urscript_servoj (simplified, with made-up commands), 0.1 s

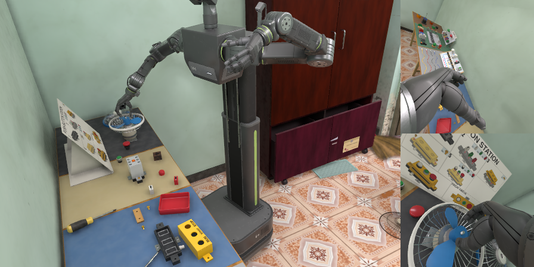R joints -25 69 -3 126 20 -65 75, 386 -386 154, 0 0 -100, 89 -47 0, 41, tips 13 13 104, 20 67 105, 5 67 105, -9 34 55, -18 33 50. L joints 93 124 -57 126 -72 52 -78, 355 436 615, 73 -65 -22, -57 -75 34, 81, tips 13 10 103, 18 -89 104, 3 -89 105, -11 -90 102, -24 -88 86. Torso joints 854. Base. Camera 993 1152 891, -51 -71 -49, -78 62 -9
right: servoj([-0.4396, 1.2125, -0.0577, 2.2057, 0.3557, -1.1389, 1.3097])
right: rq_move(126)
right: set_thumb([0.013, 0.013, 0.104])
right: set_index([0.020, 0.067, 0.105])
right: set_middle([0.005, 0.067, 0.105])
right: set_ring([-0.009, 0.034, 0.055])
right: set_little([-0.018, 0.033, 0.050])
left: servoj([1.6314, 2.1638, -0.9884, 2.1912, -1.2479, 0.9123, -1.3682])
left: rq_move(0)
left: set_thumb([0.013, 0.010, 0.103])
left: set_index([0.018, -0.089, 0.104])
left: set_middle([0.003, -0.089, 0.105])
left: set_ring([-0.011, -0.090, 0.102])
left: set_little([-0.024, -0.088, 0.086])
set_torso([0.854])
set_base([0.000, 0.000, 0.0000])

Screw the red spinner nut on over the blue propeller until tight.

right: servoj([-0.2981, 1.1905, -0.1807, 2.2727, 0.3693, -1.1676, 1.2006])
right: rq_move(152)
right: set_thumb([0.013, 0.022, 0.103])
right: set_index([0.020, 0.062, 0.104])
right: set_middle([0.005, 0.062, 0.104])
right: set_ring([-0.009, 0.034, 0.054])
right: set_little([-0.018, 0.033, 0.049])
set_base([0.000, 0.000, -0.0003])
